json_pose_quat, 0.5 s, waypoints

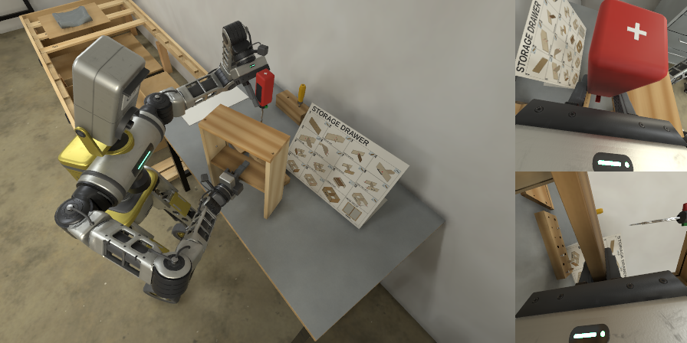R 382 166 175, 31 95 0, 0 0 100, 15. L 412 274 400, 52 -38 -77, -59 -81 -1, 42. Base. Camera 596 -438 1001, -16 58 -80, 96 27 0
{"right": {"position": [0.382, 0.166, 0.175], "rotation": [0.111, 0.111, 0.699, 0.698], "gripper": 0.015}, "left": {"position": [0.412, 0.274, 0.400], "rotation": [0.103, 0.893, -0.294, 0.326], "gripper": 0.042}, "base": [0.000, 0.000, 0.000]}

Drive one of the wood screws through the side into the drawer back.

{"right": {"position": [0.382, 0.166, 0.176], "rotation": [0.111, 0.111, 0.700, 0.696], "gripper": 0.000}, "left": {"position": [0.425, 0.200, 0.576], "rotation": [0.058, 0.889, -0.284, 0.354], "gripper": 0.031}}
